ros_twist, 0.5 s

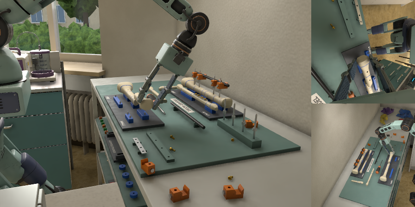R 467 -74 99, -50 15 -85, -86 2 51, 46. Base. Camera 190 -914 357, 32 90 -29, 94 -34 0

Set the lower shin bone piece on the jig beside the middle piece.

twist: {linear: {x: -0.002, y: 0.003, z: -0.018}, angular: {x: -0.01, y: -0.02, z: 0.00}}
gripper: {position: 0.035}
cmd_vel: {linear: {x: 0.000, y: 0.000}, angular: {z: 0.000}}
